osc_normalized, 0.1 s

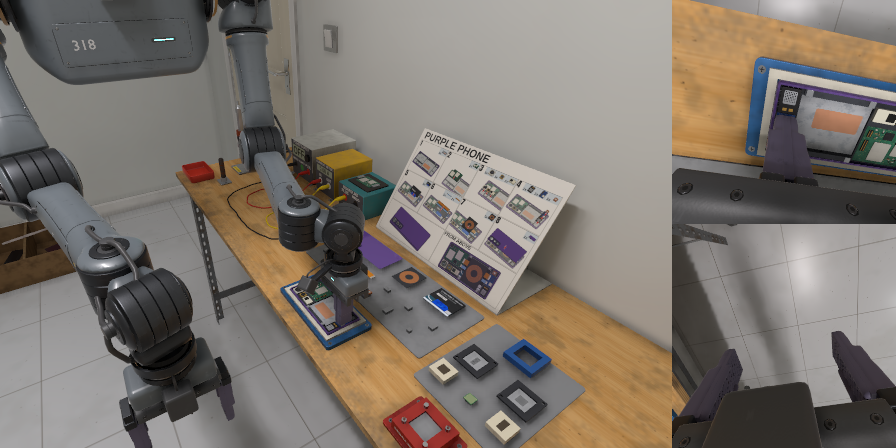R 598 -103 99, 0 0 -100, 0 -100 0, 94. L 477 221 30, 0 0 -100, -100 -2 0, 0. Base. Camera 973 -103 603, -73 45 -52, 53 85 -1

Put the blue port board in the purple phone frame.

[0.000, 0.000, 0.000, 0.000, 0.000, 0.000, -1.00, -0.002, 0.010, 0.002, 0.000, 0.000, 0.000, 0.99, 0.000, 0.000, 0.000]
